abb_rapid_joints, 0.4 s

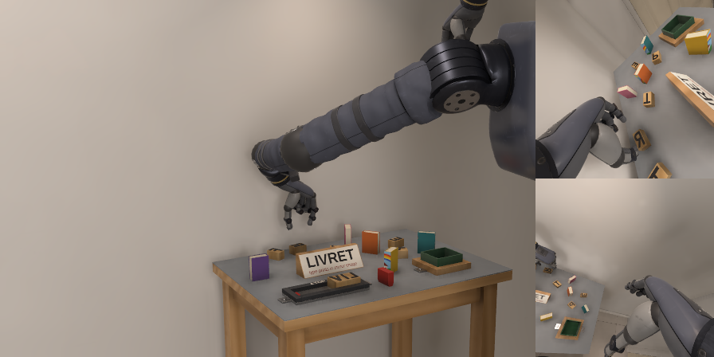R joints 121 10 -82 103 -94 98 -88, 438 58 1302, 0 0 -100, 100 0 0, 96, tips 15 -12 123, 21 106 124, 4 106 125, -13 107 122, -28 104 102. L joints 50 47 -49 52 100 -65 -84, 611 398 888, 12 5 -99, -39 92 0, 32, tips 16 -14 124, 15 -78 125, 7 -44 74, -10 -40 66, -21 -39 60. Torso joints 784. Camera -1010 715 1340, 97 -14 -20, -15 -99 -3
T_ROB_R: MoveAbsJ [120.9,10.3,-81.6,102.6,-94.3,98.5,-88.4], vmax, fine, tool0;
T_ROB_R: g_MoveTo 96.0;
T_ROB_R: Set_thumb [14.9,-12.0,123.1];
T_ROB_R: Set_index [21.1,105.6,124.2];
T_ROB_R: Set_middle [3.9,106.3,125.3];
T_ROB_R: Set_ring [-12.6,106.7,121.6];
T_ROB_R: Set_little [-28.2,104.3,102.2];
T_ROB_L: MoveAbsJ [49.5,47.2,-48.7,51.9,100.0,-65.0,-83.8], vmax, fine, tool0;
T_ROB_L: g_MoveTo 31.7;
T_ROB_L: Set_thumb [15.6,-14.4,124.2];
T_ROB_L: Set_index [15.3,-78.4,125.4];
T_ROB_L: Set_middle [6.6,-43.8,74.5];
T_ROB_L: Set_ring [-9.8,-40.3,66.2];
T_ROB_L: Set_little [-21.0,-38.7,60.1];
Set_torso [783.6];

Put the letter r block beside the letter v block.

T_ROB_L: MoveAbsJ [49.5,46.7,-48.6,51.5,99.0,-63.0,-81.9], vmax, fine, tool0;
T_ROB_L: Set_thumb [15.7,-14.4,124.2];
T_ROB_L: Set_index [14.6,-79.2,125.4];
T_ROB_L: Set_middle [6.6,-43.8,73.7];
T_ROB_L: Set_ring [-9.8,-40.4,66.3];
T_ROB_L: Set_little [-20.8,-38.6,60.1];
